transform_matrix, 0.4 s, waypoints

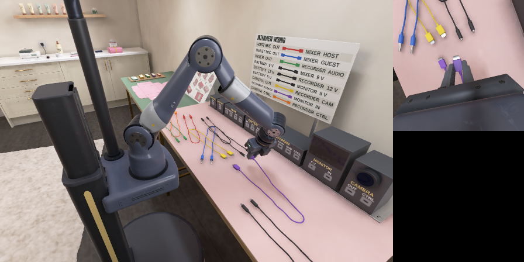R 482 -155 893, 5 42 -91, 99 -11 0, 19. Base. Camera -42 -670 1429, 38 77 -51, 89 -45 -1
matrix: 0.099 0.994 0.047 0.482 0.901 -0.110 0.419 -0.155 0.421 0.001 -0.907 0.893; gripper: 0.019
base: 0.000 0.000 0.000

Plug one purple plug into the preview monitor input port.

matrix: 0.506 0.831 0.231 0.516 0.756 -0.557 0.345 -0.229 0.415 0.000 -0.910 0.911; gripper: 0.000
